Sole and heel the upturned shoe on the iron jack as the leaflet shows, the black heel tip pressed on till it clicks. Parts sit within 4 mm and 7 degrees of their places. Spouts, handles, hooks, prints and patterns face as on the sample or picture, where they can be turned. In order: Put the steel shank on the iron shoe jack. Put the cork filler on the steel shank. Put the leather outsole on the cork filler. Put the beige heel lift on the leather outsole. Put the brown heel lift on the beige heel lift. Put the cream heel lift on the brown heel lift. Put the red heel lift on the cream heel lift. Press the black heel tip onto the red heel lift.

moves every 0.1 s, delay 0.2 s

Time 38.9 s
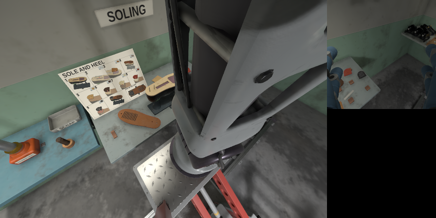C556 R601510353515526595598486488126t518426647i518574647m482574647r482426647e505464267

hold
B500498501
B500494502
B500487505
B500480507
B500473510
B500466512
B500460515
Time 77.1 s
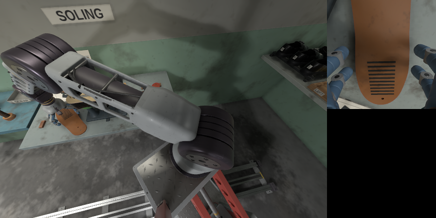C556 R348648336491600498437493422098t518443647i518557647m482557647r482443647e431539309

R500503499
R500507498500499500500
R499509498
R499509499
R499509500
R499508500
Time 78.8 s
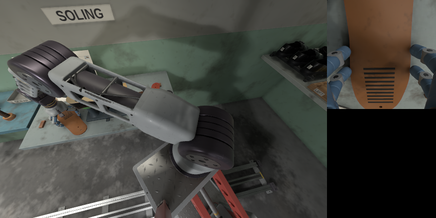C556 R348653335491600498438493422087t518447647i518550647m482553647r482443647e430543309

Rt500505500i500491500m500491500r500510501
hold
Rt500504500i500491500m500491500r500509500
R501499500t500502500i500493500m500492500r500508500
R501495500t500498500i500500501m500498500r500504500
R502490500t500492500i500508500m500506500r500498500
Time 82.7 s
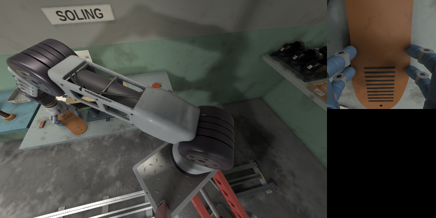C556 R348653335490600498439492421074t518455647i518545647m482547647r482448647e431541309

R493475493499507500500
R490468488499512500500
R489463487499515499500
R490460486499518499500
R493459487499519499500
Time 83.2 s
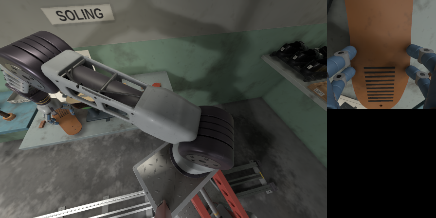C556 R346641332490600498430492429074t518455647i518545647m482547647r482448647e431535306

R497457488499520499500
R499458491499520499500
R503459493498521499500
R505461493498520498500
R508462495499520498500
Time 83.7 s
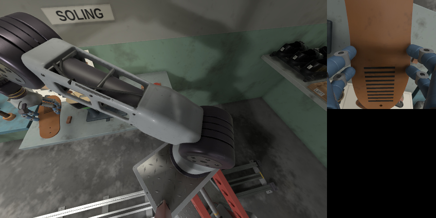C556 R343620326492600500410492457074t518455647i518545647m482547647r482448647e434525301

R509464496499520498500
R512465498499520499500
R514467500499520498500
R516469501500520498500
R517472501500520498500
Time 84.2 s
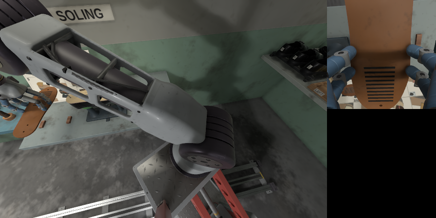C556 R348602324494600500401494491074t518455647i518545647m482547647r482448647e440513299

R518473502499520499500
R519475503499521499500
R521478504499521498500
R522481504500520498500
R522483505500520498500
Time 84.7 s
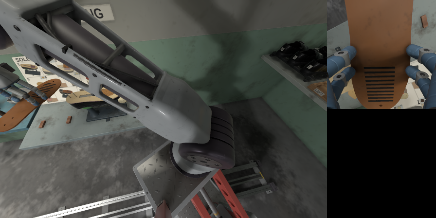C556 R357588325497600500404497527074t518455647i518545647m482547647r482448647e448502298

R522486504500520499500
R522489505500520499500
R523492505500520499500
R523495505499520498500
R523498505499520498500
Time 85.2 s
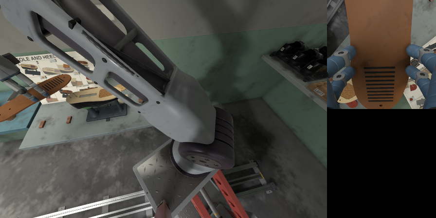C556 R368581328500600501419499559074t518455647i518545647m482547647r482448647e456493298

R522502506500520499500
R520505505500520499500
R519510505500520499500
R517514505500520500500
R514517504500519500500
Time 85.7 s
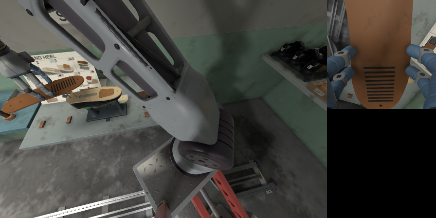C556 R380582330502600500445501584074t518455647i518545647m482547647r482448647e462488299

R511519503500517500500
R507520503500514500500
R504518502500512501500
R501517501500508501500
R500513501500505500500
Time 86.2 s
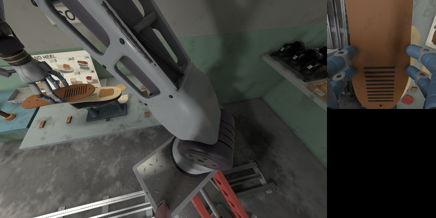C556 R385591332502600500472501596074t518455647i518545647m482547647r482448647e463487300

R500507501500503500500
R500502500
hold
hold
hold
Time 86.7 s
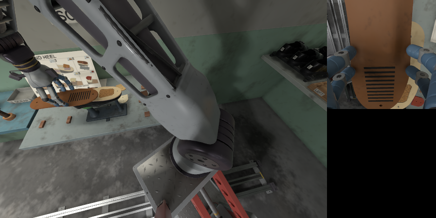C556 R386595332501600499480501598074t518455647i518545647m482547647r482448647e462488301

R503499503
R508499507
R514500513
R519500517
R524501522
R528501526
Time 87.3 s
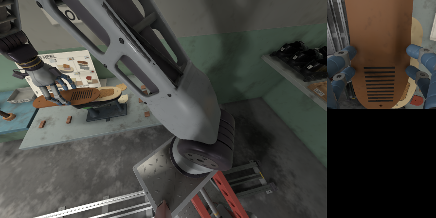C556 R389595336501600499480501598074t518455647i518545647m482547647r482448647e465487302

R529502526
R527503524
R521506519
R515507514
R508507507
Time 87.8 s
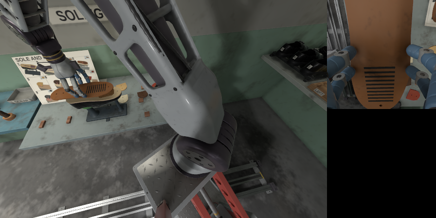C556 R403597348501600499480501598074t518455647i518545647m482547647r482448647e472484308

R504506503
R500506500
R499505500
R499505500
R500504500
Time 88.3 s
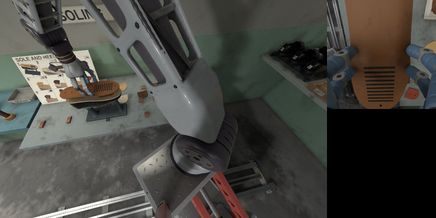C556 R406600350501600499480501598074t518455647i518545647m482547647r482448647e472485309

hold
hold
R500500500
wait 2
R500504500
R500508500
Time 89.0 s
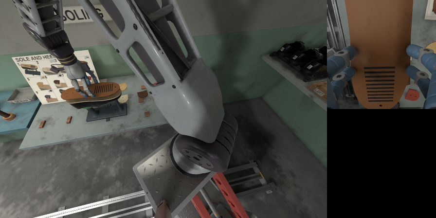C556 R406602351501600499480501598074t518455647i518545647m482547647r482448647e471485309

R500511500
R500511500t500517498i500471495r500532497
R500511500t500509499i500481498m500479498r500523499
R501509500t500503500i500492500m500490500r500513500
R500506500t500494500i500506500m500503500r500502500
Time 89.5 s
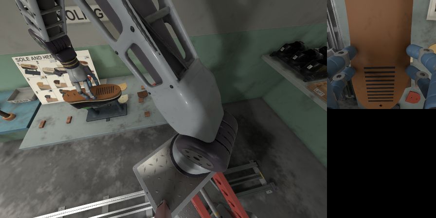C556 R406607351501600499480501598074t518455647i518545647m482547647r482448647e469487311

R500502500t500489500i500511500m500509500r500497500
Rt500483499i500517500m500514500r500492500
Rt500485499i500518499m500514500r500488500
Rt500492500i500509500m500508500r500492500
Rt500498500i500502500
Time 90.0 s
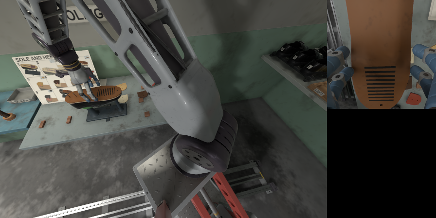C556 R406608351501600499480501598104t518440646i518560647m482559647r482441647e469488311

hold
hold
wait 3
R500495500
R500490501500500501500
R501485506
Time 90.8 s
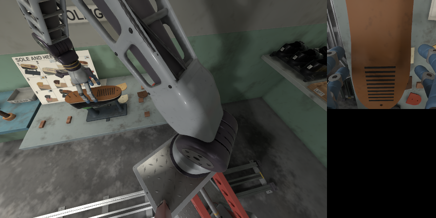C556 R406607350501600499480501598109t518438646i518562647m482562647r482438647e469487311

R503483514500500502500t500504500i500499500m500499500r500501500
R506481525499500503500t500507500i500495500m500496500r500504500
R509482534498500505500t500510500i500492500m500492500r500508500
R511485543497500506500t500510500i500490500m500490500r500510500
R514489549496499508500i500489500m500489500r500511500
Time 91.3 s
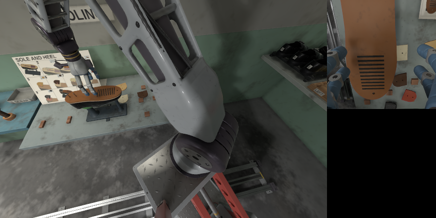C556 R408599360496600498480501598098t518444646i518558647m482559647r482441647e474485313

R516496553494499510500t500504500i500490500m500489500r500511500
R517504553493498511500t500503500i500495500m500496500r500504500
R516515551492497512500t500504500i500496500m500496500r500504500
R515524548492497514500t500499501i500493500m500493500r500507500
R514532544492497516500t500496500i500499500m500499500r500501500
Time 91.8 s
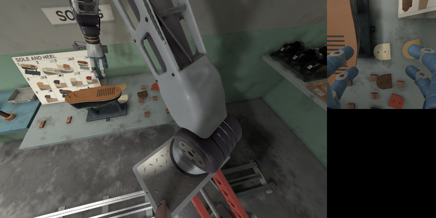C556 R415598385479597487476508597078t518453646i518547647m482547647r482453647e481491330

R512537540492496517500t500499500i500499500m500499500r500501500
R509544536494496517500i500499500m500499500r500501500
R507547531495495518500t500510500i500488499m500488499r500512499
R505549526498494518500t500502500i500501500m500501500r500499500
R504550523500493517500t500502500m500503500
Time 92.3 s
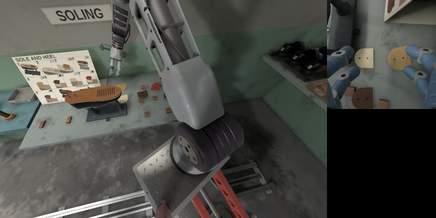C556 R420617404454585473467511594072t518454647i518541647m482542647r482459647e485510352

R500547517503493514500
R496542511504494510500
R492534503503496505500
R491528499
R493520497
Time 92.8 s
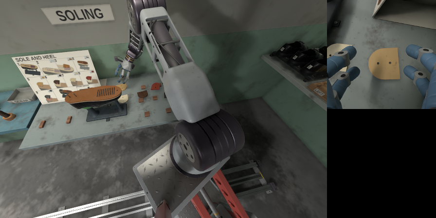C556 R419639411441575470456501590073t518455647i518544647m482544647r482456647e486531365

R495514497
R497507498
hold
R500499500500500501500
hold
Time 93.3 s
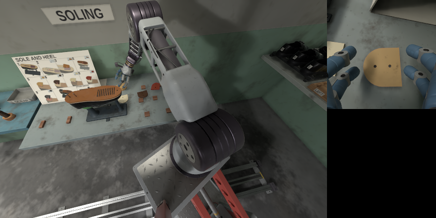C556 R416646410441575470455500589073t518455647i518545647m482544647r482455647e484536365

R500500500
hold
hold
R498503498
R496506497
R496510498500499499500
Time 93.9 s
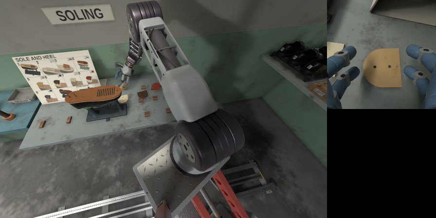C556 R416646410440574470455500589073t518455647i518545647m482544647r482455647e484536365

R498512499
R499513500
R499510500
R500508500
R500507500
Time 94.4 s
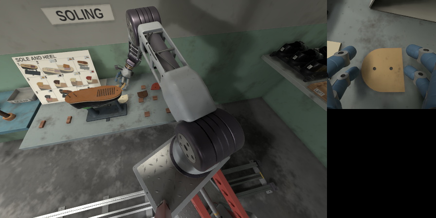C556 R415651409441575469455501589073t518455647i518545647m482544647r482455647e482540366

hold
hold
hold
Rt500503500i500497500m500497500r500503500
Rt500507500i500493500m500493500r500507500
Rt500510500i500490500m500490500r500510500
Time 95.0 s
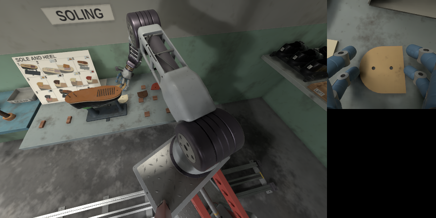C556 R415653409441575469455500589073t518456647i518544647m482544647r482456647e482542366

Rt500501500i500498500m500497500r500503500
Rt500507499i500490499m500487499r500512499
Rt500507499i500489498m500485498r500515498
Rt500509499i500487498m500484498r500516498
Rt500507499i500490498m500484497r500516497
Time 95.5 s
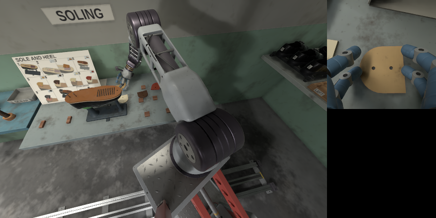C556 R415653410441575470455500589050t518467646i518532646m482538647r482461647e482542366

Rt500505499i500493499m500483497r500518497
Rt500496501i500508502m500494500r500507500
Rm500493499r500508499
Rm500492499r500509499
Rm500491499r500510499
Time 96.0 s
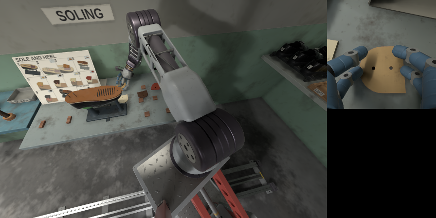C556 R415653410441575470455500589044t518469646i518529646m482538647r482461647e482542366

Ri500501500m500490499r500512499
Rm500489499r500513499
R500501500m500488499r500514499
R500496500m500487499r500515498
R500490500500501500500m500485499r500516498
R499480498500503501500m500484498r500516497
R498472496499507501500m500483497r500517497
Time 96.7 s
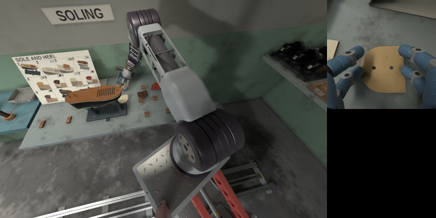C556 R415651410441575470455500589050t518467647i518533647m482539648r482462647e482540366

R495463493499511501500m500482497r500518497
R492457489498515501500m500481496
R488452484498518501500m500480496r500519496
R484449480499519500500m500479495r500520496
R482448475500520499500m500478495r500521495
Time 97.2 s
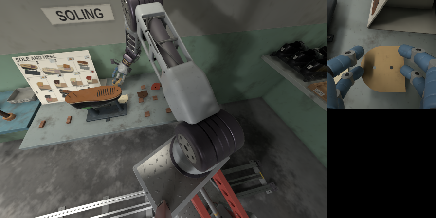C556 R412633406434573481475502597050t518467647i518533647m482539648r482462647e484520358

R482450473500520499500m500477494r500522495
R482453471499520499500m500476494r500523495
R482456470500520499500m500475494r500524494
R483459469500520499500m500474493r500525494
R484462469500521499500m500473493r500526493
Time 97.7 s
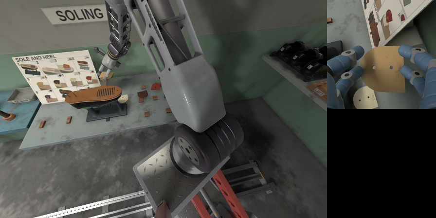C556 R403608393433574505510502599050t518467647i518533647m482538647r482462647e483494336

R485465470500521500500m500472492r500527493
R486467470501520500500m500471492
R488472471501520500500r500528492
R488474472501520501500m500470491r500529492
R488478474500520502500m500469491r500530491
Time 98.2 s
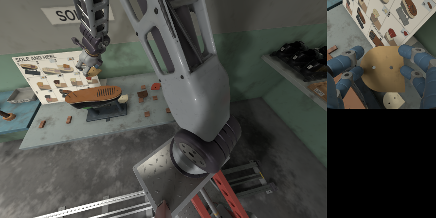C556 R396591378440575529545501589050t518467647i518533647m482538647r482462647e484479314

R488481476500520502500m500468490r500531491
R488485477500520501500m500467490r500532490
R488488477500520502500r500533490
R488493479500521501500m500466489r500534489
R488496479500521501500m500465489r500535489
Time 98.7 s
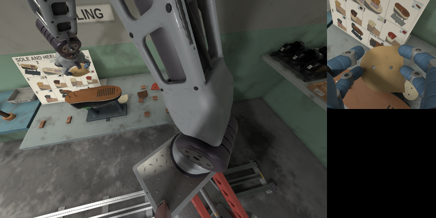C556 R390582367452573549573502568050t518467647i518533647m482538647r482462647e483475300

R487502480500520500500m500464488r500536488
R487507481500520500500
R487514482499519499500m500463488r500537488
R489517483499517498500
R491519486499514497500m500462487r500538487
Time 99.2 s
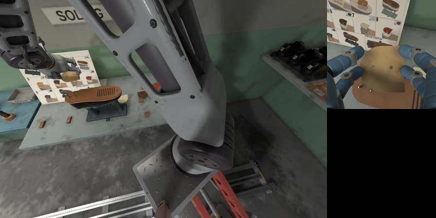C556 R385583357472573562592503538050t518467647i518533647m482538647r482462647e472479293

R493519489499512497500m500461487
R496517493499508498500r500539487
R497514496499505498500m500460487
R499507498500502499500m500460486r500540486
Rm500459486r500541486
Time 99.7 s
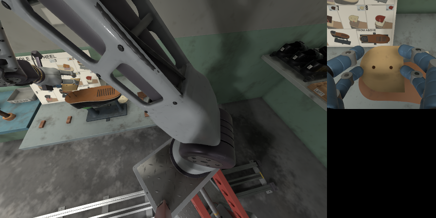C556 R382592352487575565598499521050t518467647i518533647m482538647r482462647e462486292

hold
Rm500458486r500542486
hold
R500500500
R498501496r500542485
R496502490499499500500
R495505484497498501500
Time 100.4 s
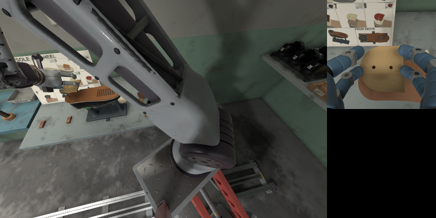C556 R382593352488575565598499520050t518467647i518533647m482538647r482462647e461487292

R495507483497497501500
R496509488498498501500
R497509494
R499508499
R500506500
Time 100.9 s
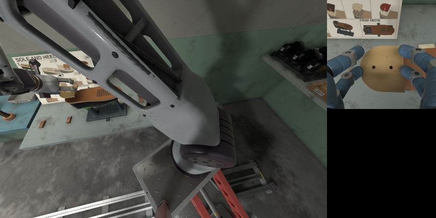C556 R380596345485577562597501523050t518467647i518533647m482538647r482462647e460488290

R500505500
R500504500
R500503500
hold
hold
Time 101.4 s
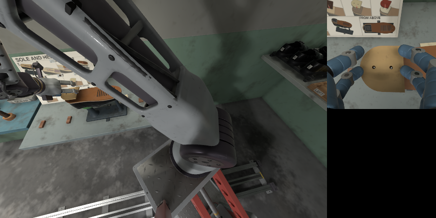C556 R379599345485577562597501523050t518467647i518533647m482538647r482462647e459489290

R500503500t500497500i500503500m500460487r500540487
R500507500t500493500i500507500m500463488r500537488
R500509500t500490500i500510500m500467490r500533490
R500509500t500489500i500511500m500471492r500529492
R500509500t500489500i500512500m500476494r500524494
R500508500t500489500i500512500m500482496r500519496
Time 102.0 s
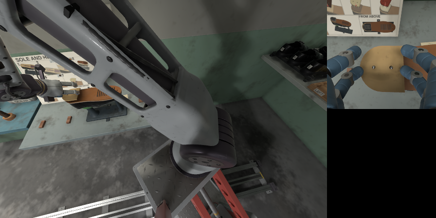C556 R380601345485577562597501523065t518459647i518540647m482538647r482462647e457490290

R500505500t500489500i500512500m500488498r500512498
Rt500489500i500512500m500495500r500505500
Rt500488500i500512500m500503502r500497502
Rt500487500i500512500m500512503r500488503
Rt500489500i500510500m500520503r500481503
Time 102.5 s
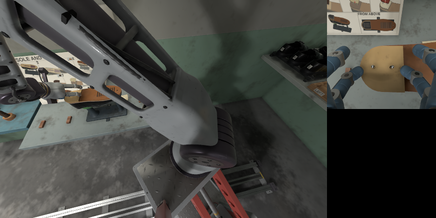C556 R379604345485577562597501523100t518442647i518558647m482538647r482462647e456491291

Rm500524501r500476499
Rm500520497r500480496
Rm500513496r500487496
Rt500501500
R500498500r500497499
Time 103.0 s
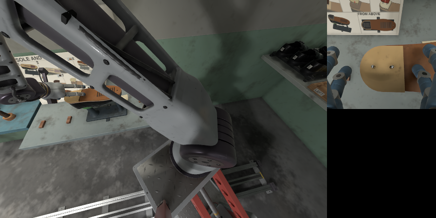C556 R379604345485577562597501523125t518429647i518570647m482564649r482436648e456491291

R500494500t500501500
R501488500500499500500
R502482502501496500500
R505477505501493500500t500503500i500499500m500498500r500502500
R510473510502489500500t500506500i500496500m500495500r500505500
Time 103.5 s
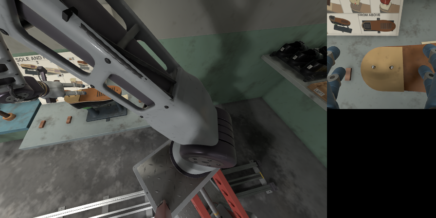C556 R380601345484577562597501524124t518430647i518570647m482569647r482431647e459489290

R514471514502486501500t500509500i500492500m500492500r500509500
R520474520501483501500t500510500i500490500m500490500r500510500
R525478526499481502500t500508500i500490500m500489500r500511500
R529485530498480502500t500506500i500490500m500489500r500511500
R531492532497480503500t500505500i500490500m500489500r500512500
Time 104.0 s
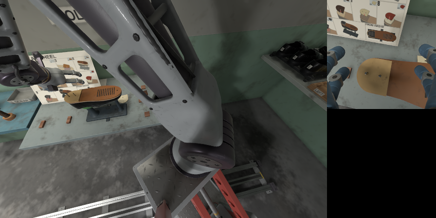C556 R386588352469575558589501546103t518441647i518560647m482559647r482441647e475478293

R532501534496481502500t500505500i500490500m500490500r500510500
R534506536496481502500t500506500i500491500m500496500r500505500
R533513536496481502500t500507500i500497500m500496500r500503500
R534517535496481501500t500507500i500496500
R534522533497480500500t500500499i500495500m500493500r500507500
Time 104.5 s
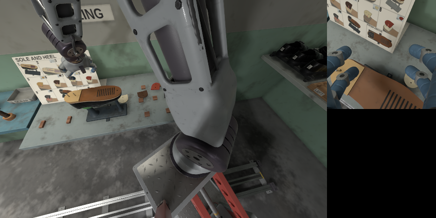C556 R401587368449576539568508573081t518450647i518546647m482546647r482455647e489474304

R535525531497480500500t500507499i500483498m500482498r500518498
R536528529497480499500t500499500i500499500m500500499r500499500
R536531526498481499500t500503500i500500499m500501500r500498500
R537533523498481498500t500499500i500508500m500510500r500490500
R538534519498481498500m500505500r500495500
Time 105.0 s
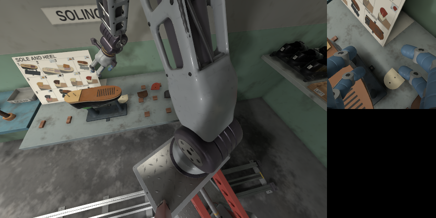C556 R419599383439578515539513591066t518456647i518538647m482536646r482463646e494481324

R539535517499480498500r500497500
R540537514499480498500
R540538511499480498500
R541538508499481497500
R541539506499481497500
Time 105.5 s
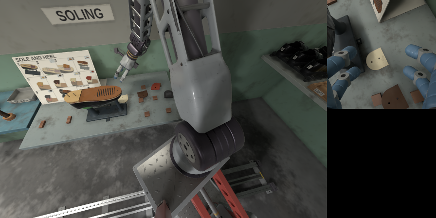C556 R438616391440580492506515599072t518456646i518543646m482543646r482456647e499494344

R540539504499481497500
R536537502499482498500
R529534500499485498500
R515531497500490498500
R502527494
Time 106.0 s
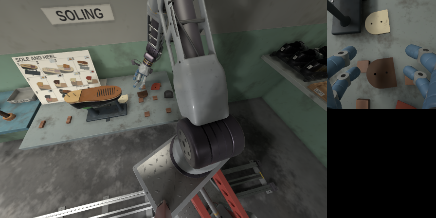C556 R458635392449581472474517595072t518456646i518543646m482543646r482456647e505508359

R495520494
R496514496500500500500
R498507498
hold
hold
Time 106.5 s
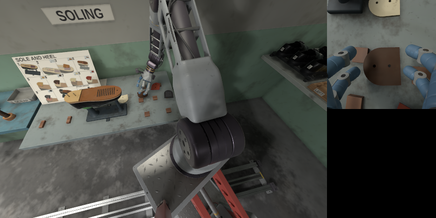C556 R459646390452582469469517593072t518456646i518544646m482543646r482456647e503515362

hold
R499503499
R498507499
R499510498
R500510499
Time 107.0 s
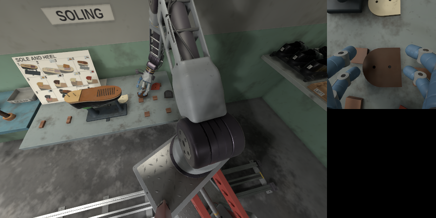C556 R459648390451582469469517593072t518456646i518544646m482543646r482456647e502515363

R500509498
R500507499
R500504499
hold
hold
